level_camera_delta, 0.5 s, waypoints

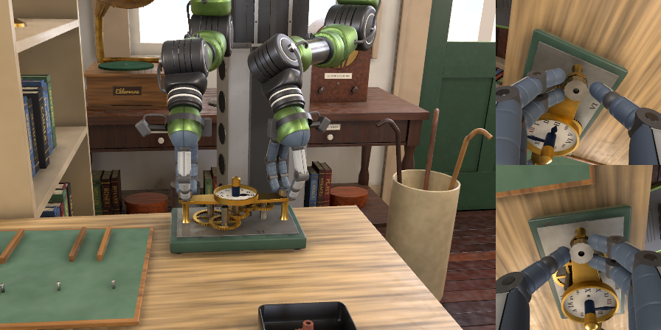R -105 347 881, 0 100 0, -7 0 100, 17, tips 0 -16 145, 12 18 146, -12 17 146. L 79 347 903, -1 100 1, 42 2 -91, 25, tips 0 21 145, 12 -22 147, -12 -21 147. Base. Camera 441, 1 32 95, 100 -2 0

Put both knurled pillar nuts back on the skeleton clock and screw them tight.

R500499500500500500485t500506498i500495498m500495499 L501498500499393499478t500495500i500506499m500506499 B500501500
